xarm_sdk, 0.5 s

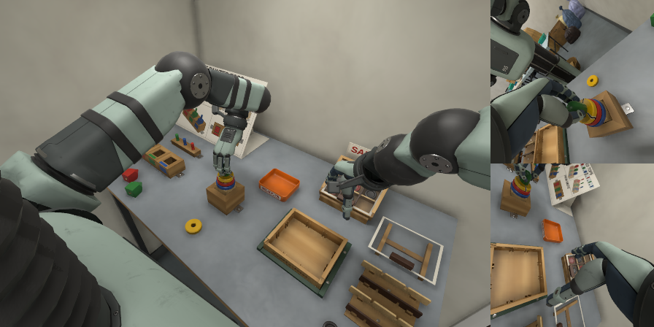R 481 -94 202, 0 0 -100, 83 56 0, 81, tips 13 -11 103, 20 89 104, 5 90 105, -8 34 56. L 482 216 142, -1 0 -100, 99 16 -1, 17, tips 13 -26 104, 18 -53 105, 4 -57 105, -10 -49 102. Base. Camera 81 -111 577, 65 42 -63, 54 -84 0
right.set_servo_cartesian([480.7, -93.5, 201.9, -179.7, 0.1, 124.1])
right.set_gripper_position(850)
right.move_thumb(12.6, -10.6, 103.2)
right.move_index(19.7, 88.9, 104.3)
right.move_middle(5.4, 89.6, 105.3)
right.move_ring(-8.2, 33.9, 55.7)
left.set_servo_cartesian([481.9, 215.8, 142.4, -179.4, 0.1, 99.4])
left.set_gripper_position(177)
left.move_thumb(13.2, -25.6, 103.8)
left.move_index(18.4, -53.3, 104.8)
left.move_middle(3.5, -56.6, 105.2)
left.move_ring(-10.3, -49.4, 102.2)
base.move(0.0, 0.0, 0.0)

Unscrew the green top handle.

right.set_servo_cartesian([481.0, -93.1, 202.0, -179.7, 0.1, 124.1])
right.move_thumb(12.5, -10.3, 103.3)
right.move_index(19.2, 89.0, 104.3)
right.move_middle(5.5, 89.6, 105.3)
right.move_ring(-8.4, 34.0, 55.6)
left.set_servo_cartesian([481.4, 216.6, 143.6, -179.2, -0.1, 120.3])
left.set_gripper_position(20)
left.move_thumb(14.6, -44.1, 97.2)
left.move_index(17.4, -43.9, 101.7)
left.move_middle(3.6, -46.6, 101.2)
left.move_ring(-10.4, -49.7, 102.3)
base.move(-0.1, 0.2, 0.0)
